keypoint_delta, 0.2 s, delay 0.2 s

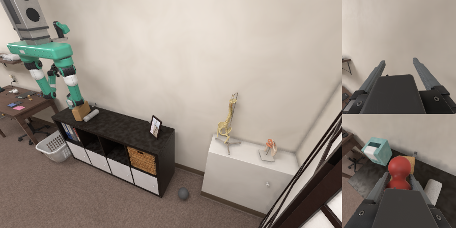R -1077 946 1598, -22 69 69, 97 21 11, 58. L -1256 551 1816, -14 -17 97, 99 0 14, 80. Base. Camera 1904, -1 58 82, 100 1 0

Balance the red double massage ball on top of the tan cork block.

R500513501479494499521504503 L500500500
